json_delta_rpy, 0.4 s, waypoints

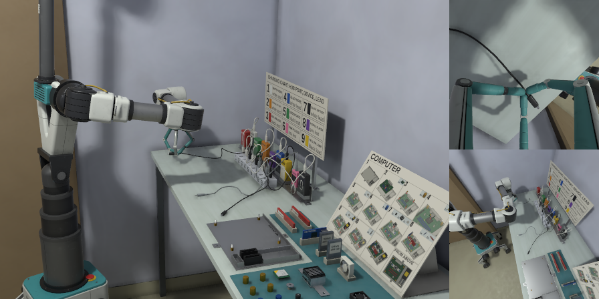R 562 3 18, 0 0 -100, -99 16 0, 2, tips 0 -4 167, 8 6 168, -7 3 166. Base. Camera -624 -1906 796, 58 76 -31, 80 -60 1

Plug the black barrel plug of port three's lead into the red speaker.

{"arm": {"position": {"x": 106.7, "y": -9.4, "z": 120.0}, "rotation": {"roll": -9.8, "pitch": -21.2, "yaw": 6.3}, "grip": 0.00, "thumb": {"thumb_x": 0.0, "thumb_y": 2.1, "thumb_z": -1.7}, "index": {"index_x": -5.2, "index_y": -4.1, "index_z": -2.7}, "middle": {"middle_x": 2.3, "middle_y": -0.1, "middle_z": -0.5}}, "base": {"forward": 0.1, "left": 0.0, "turn_left": 0.0}}
